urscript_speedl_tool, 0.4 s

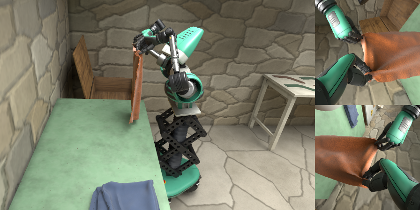R -97 411 1600, -76 64 5, -6 1 -100, 2, tips 15 36 125, 22 53 127, 5 52 127, -13 47 122, -28 49 109. L -64 406 1425, -69 64 -34, 44 1 -90, 4, tips 15 -38 125, 22 -54 127, 3 -59 124, -13 -50 121, -27 -51 110. Base. Camera 1750, 5 47 88, 99 -11 0

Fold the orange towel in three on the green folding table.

speedl(in_tool([0.000, 0.000, 0.000, 0.00, 0.00, 0.00]), a=5) # right
rq_move(255) # right
set_thumb([0.000, 0.000, 0.000]) # right
set_index([0.000, 0.000, 0.000]) # right
set_middle([0.000, 0.000, 0.000]) # right
set_ring([0.000, 0.000, 0.000]) # right
set_little([0.000, 0.000, 0.000]) # right
speedl(in_tool([0.000, 0.000, 0.000, 0.00, 0.00, 0.00]), a=5) # left
rq_move(255) # left
set_thumb([0.000, 0.000, 0.000]) # left
set_index([0.000, 0.000, 0.000]) # left
set_middle([0.000, 0.000, 0.000]) # left
set_ring([0.000, 0.000, 0.000]) # left
set_little([0.000, 0.000, 0.000]) # left
set_base([0.000, 0.000, 0.000])
